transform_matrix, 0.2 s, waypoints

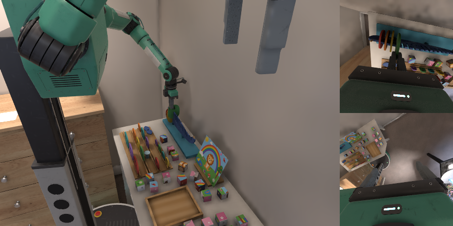R 420 -550 800, 0 0 -100, 0 -100 0, 110. L 426 426 165, 0 0 -100, 25 -97 0, 5. Base. Camera 292 -847 889, 8 85 -52, 99 -11 -2
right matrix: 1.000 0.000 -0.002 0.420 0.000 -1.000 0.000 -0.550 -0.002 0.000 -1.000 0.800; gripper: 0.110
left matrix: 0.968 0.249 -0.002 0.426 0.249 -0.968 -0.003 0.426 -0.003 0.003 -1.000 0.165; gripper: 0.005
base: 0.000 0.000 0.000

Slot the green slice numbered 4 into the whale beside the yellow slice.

right matrix: 1.000 0.000 -0.003 0.420 0.000 -1.000 0.001 -0.550 -0.003 -0.001 -1.000 0.800
left matrix: 0.968 0.250 -0.004 0.426 0.250 -0.968 -0.003 0.426 -0.005 0.002 -1.000 0.162; gripper: 0.000
base: 0.000 0.000 -0.001
